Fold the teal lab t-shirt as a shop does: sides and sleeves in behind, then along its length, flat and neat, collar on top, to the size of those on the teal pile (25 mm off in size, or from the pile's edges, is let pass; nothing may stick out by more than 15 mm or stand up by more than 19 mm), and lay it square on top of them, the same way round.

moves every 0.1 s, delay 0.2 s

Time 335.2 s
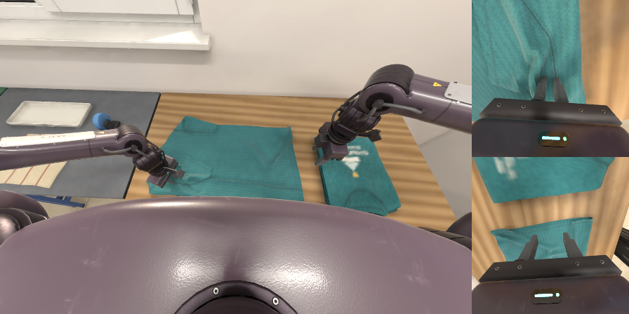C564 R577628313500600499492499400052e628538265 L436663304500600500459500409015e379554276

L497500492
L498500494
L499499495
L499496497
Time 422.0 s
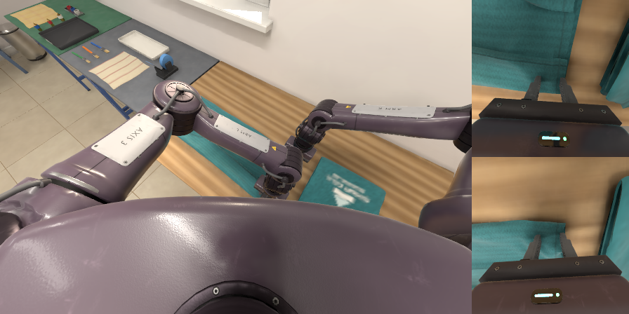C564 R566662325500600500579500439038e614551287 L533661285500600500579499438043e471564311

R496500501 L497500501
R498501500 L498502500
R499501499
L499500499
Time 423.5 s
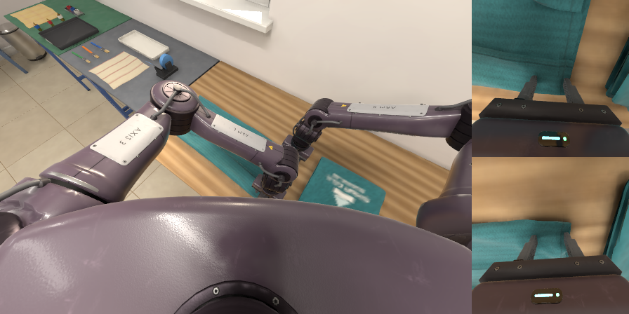C564 R564663327500600500579500439054e612552289 L532663286500600500579500439054e470564312

hold
R499501499
R499501499
R500501499
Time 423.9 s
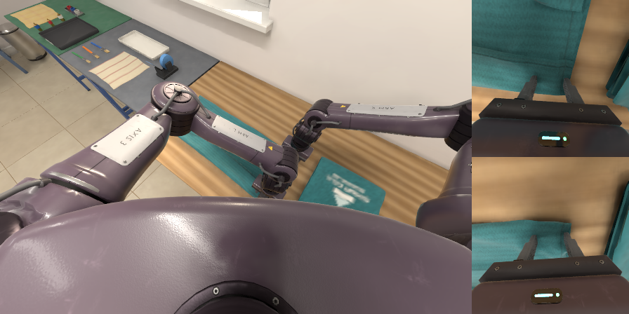C564 R564663327500600500579500439054e612552289 L532664286500600500579500439054e470565312

R500501499
hold
R499502499
R500502499500500500497 L499502500500500501497
R500502499500500500508 L499502500500500501496
L499502499500500500508
L498502500500500500497
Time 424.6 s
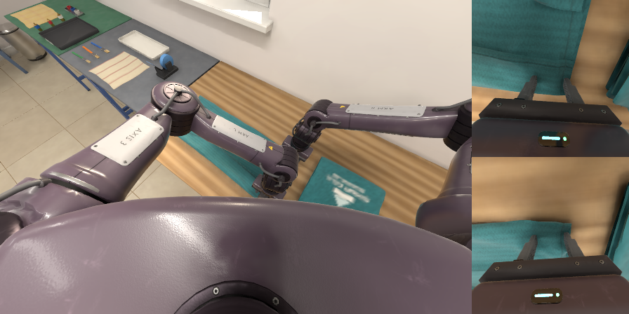C564 R564664327500600500579500439054e612552289 L532664287500600500579500439054e470565312

hold
R500501499500500500508
L498502500501500500496
R499502499 L498502500501500500509
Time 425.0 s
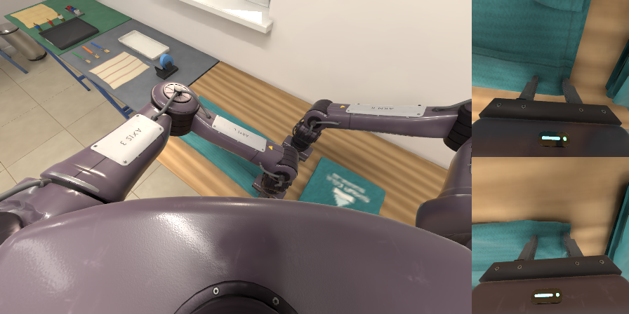C564 R564664327500600500579500439053e612552289 L532664287500600500579500439050e470565312

hold
hold
R500502499500500500497
hold
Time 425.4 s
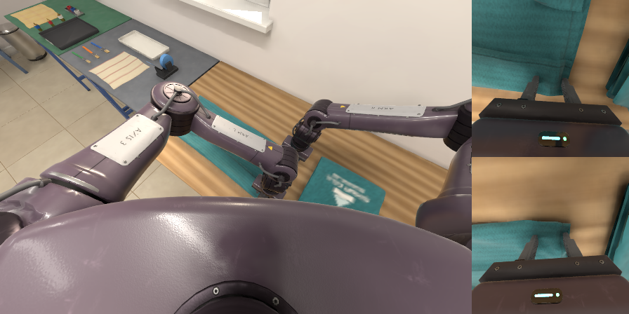C564 R564664327500600500579500439051e612552289 L532664287500600501579500439046e470565312

hold
L499503499
hold
hold
L499502499
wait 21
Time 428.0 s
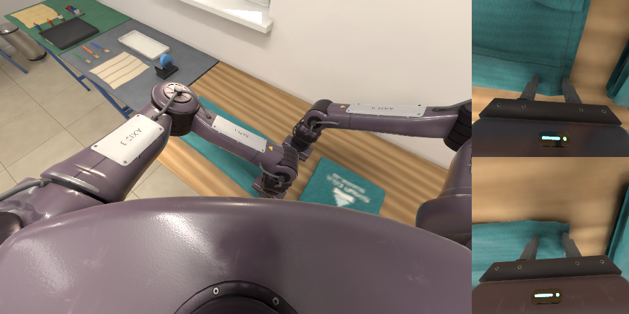C564 R564664327500600500579500439048e612552289 L532664287500600501579500439048e470565312

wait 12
R500503499500500500497 L499503499500500501497
R500502499500500500508
L499502499
L498502500500500500497
R499502499500500500497
L498502500500500500497
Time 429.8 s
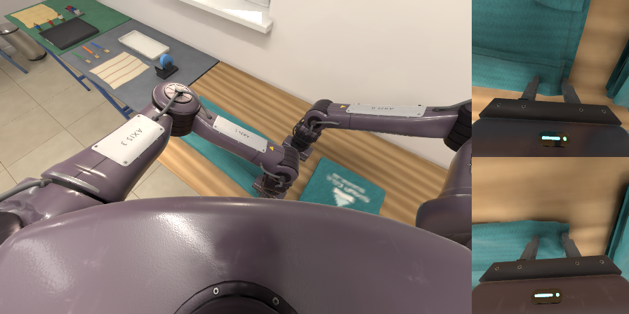C564 R564664327500600500579500439046e612552289 L532664287500600501579501439045e470565312

hold
R500502498500500500508
hold
R500503499500500500497
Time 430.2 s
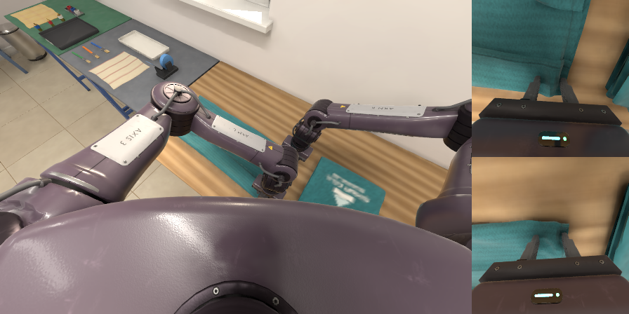C564 R564664327500600500579500439046e612552289 L532664287500600500579500439040e470565312

hold
R500502498 L498502500500500501503
hold
hold
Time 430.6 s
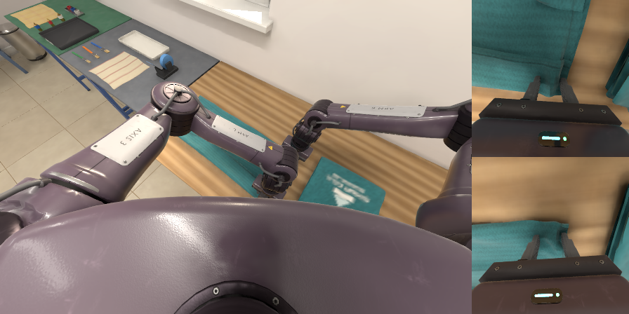C564 R564664327500600500579500439040e612552289 L532664287500600500579500439040e470565312

R500502498500500499497 L499502499500500500497
R500503499500500499508
R499503499500500500497
R500502498 L499502499501500500508
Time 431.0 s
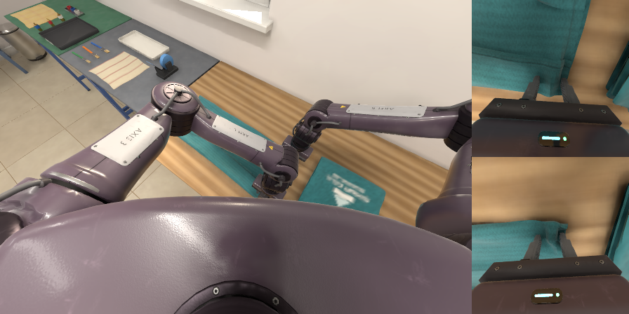C564 R564664327500600500579500439038e612552289 L532664287500600500579500439043e470565312

hold
R500502499500500500496 L498502500500501500497
R500502499500500500509
R500503499
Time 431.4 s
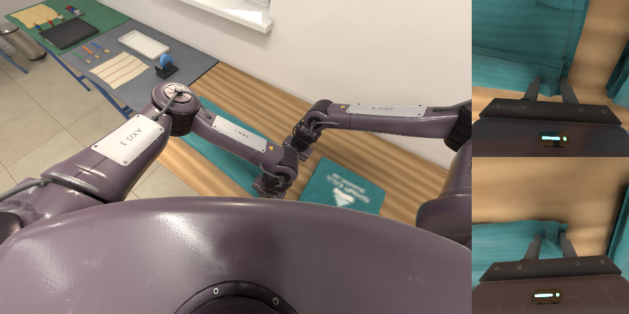C564 R564664327500600500579500439038e612552289 L532664286500600501579500439040e470565312

L499503499500500501508
L499502499500500501497
R500502498
hold
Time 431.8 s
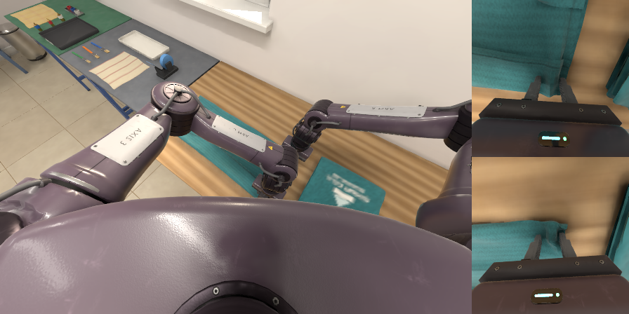C564 R564664327500600500579500439036e612552289 L532664287500600500579500439037e470565312

R500503498 L498502499500500500509
L498502499500500500508
hold
hold
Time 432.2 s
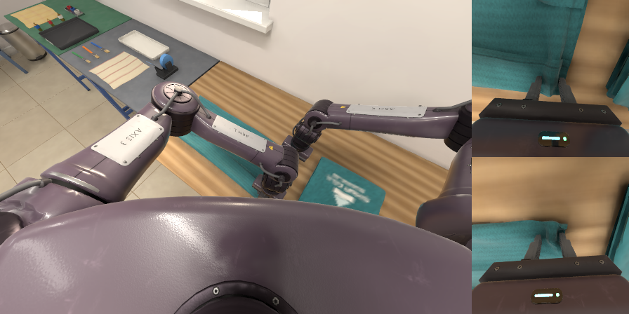C564 R564664327500600500579500439036e612552289 L532664286500600500579500439034e470565312

L499503500
hold
hold
L499502499
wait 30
R500502498499500500497 L499502499500500500497
R500503498
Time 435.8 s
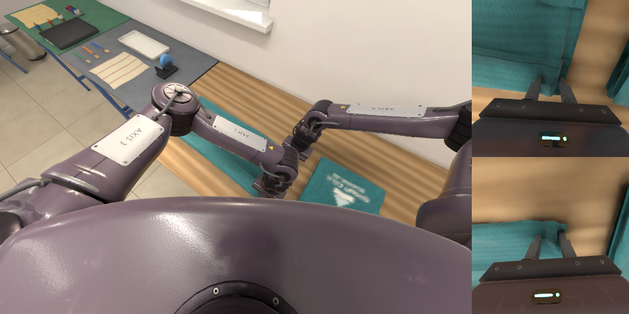C564 R564664327500600500579500439036e612552289 L532664287500600500579500439036e470565312

hold
R500502498500500499496 L499502500500500500508
L498502500500500500497
R500503499500500500497
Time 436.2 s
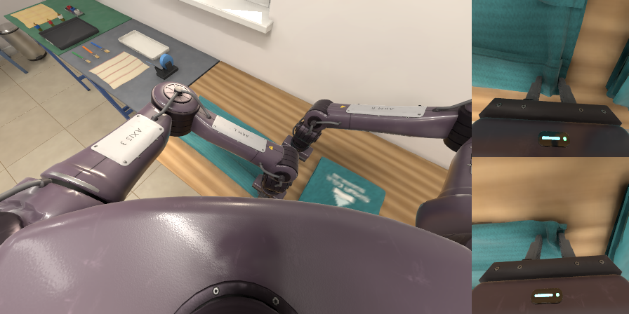C564 R564664327500600500579500439033e612552289 L532664287500600500579500439034e470565312

hold
L499503499501500501508
hold
L498502500500500500497
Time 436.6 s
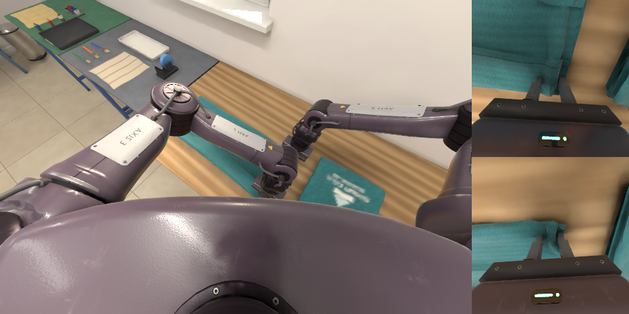C564 R564664327500600500579500439030e612552289 L532664287500600500579500439031e470565312

hold
hold
L499503499
hold
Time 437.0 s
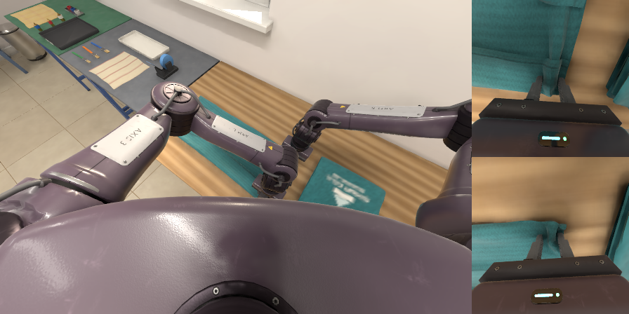C564 R564664327500600500579500439030e612552289 L532664287500600500579500439031e470565312

R500503498500500500497 L498502499500499501497
R500503498500500500508
L499503499500500500497
hold
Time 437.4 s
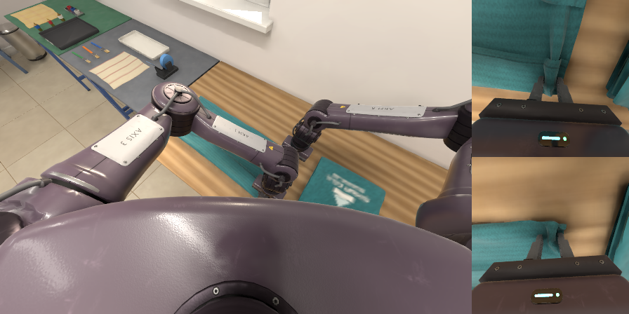C564 R564664327500600500579500439030e612552289 L532664287500600501579501439026e470565312

hold
R500503499500500500508
hold
hold
R500502499500500500508
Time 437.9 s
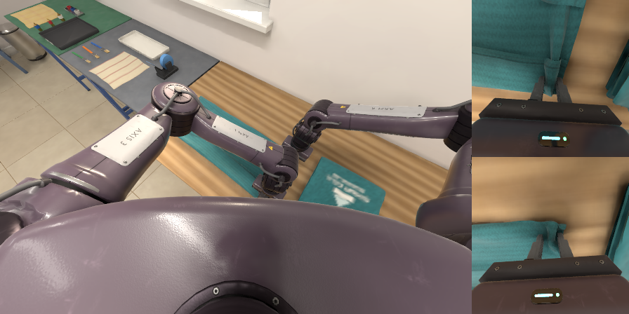C564 R564664327500600500579500439029e612552289 L532664287500600501579500439023e470565312

hold
R500503499500500499508
L498502500
R500503498499500500508 L498502500500500500497
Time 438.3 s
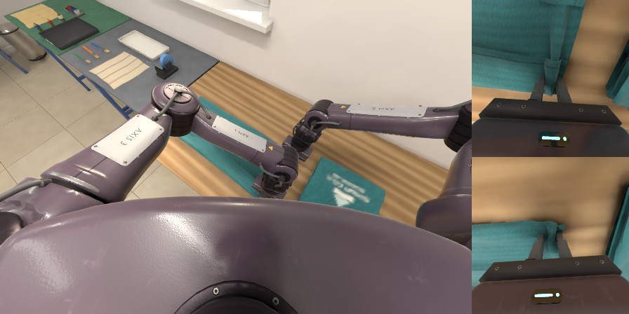C564 R564664327500600500579500439026e612552289 L532664287500600501579500439023e470565312

R500502498 L499503499500500500496
R500502498500500500508 L499503499500500501508
hold
R500503498500500500508 L498502500500500500497
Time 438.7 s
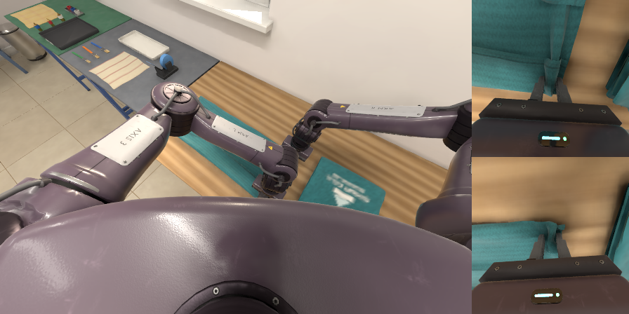C564 R564664327500600500579500439023e612552289 L532664287500600500579500439023e470565312

hold
R500502499500500499508
L498503499
R500502499500500500490
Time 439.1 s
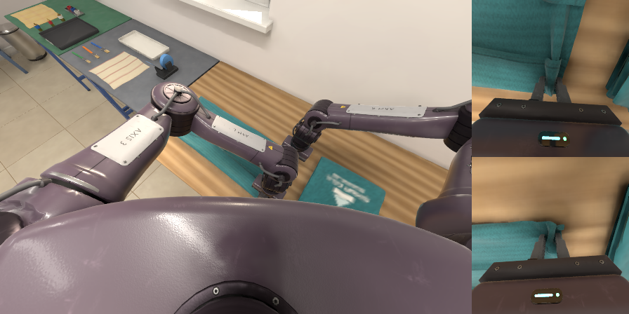C564 R564664327500600500579500439020e612553289 L532664287500600500579500439021e470565312

R499499499500500500491 L499500499500500500500
R499500499500500500510
hold
R500500499 L499500499
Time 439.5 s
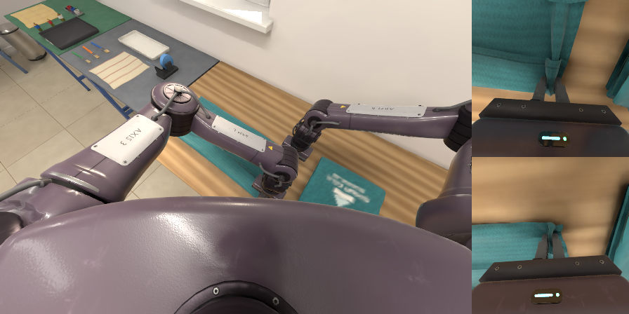C564 R564663327500600500579500439008e612552289 L532663286500600500579500439017e470565312

R500500499
hold
hold
R500500499500500499497 L499501500
R500501499
